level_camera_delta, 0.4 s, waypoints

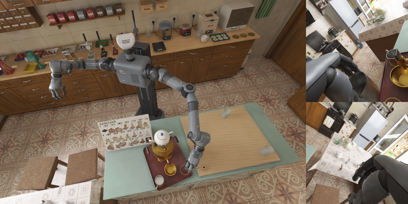R -739 754 667, -3 98 -18, -17 -18 -97, 28, tips 17 25 123, 26 69 125, 6 69 124, -13 40 67. L 170 1038 235, -10 98 -18, 46 21 87, 60, tips 16 -8 124, 27 -84 125, 6 -84 124, -14 -43 56. Base. Camera 1238, -6 80 60, 100 8 0

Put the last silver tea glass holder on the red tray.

R502500498500500500499t500500500i500499500m500500500r500500499 L504500501500500500485t501481498i499510499m500509498r500500500 B499500482
